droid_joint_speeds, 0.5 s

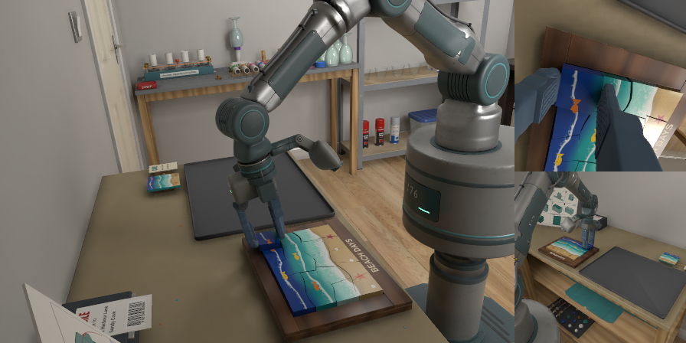R joints -14 50 77 3 65 -75, 624 160 51, -20 -1 -98, -98 4 20, 42. Torso joints 90. Base. Camera 856 877 515, -25 -88 -40, -95 30 -8

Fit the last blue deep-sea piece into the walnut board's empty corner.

[-0.01, 0.01, 0.03, 0.00, -0.04, 0.01, 0.58, 0.000, 0.000, 0.000, 0.000]
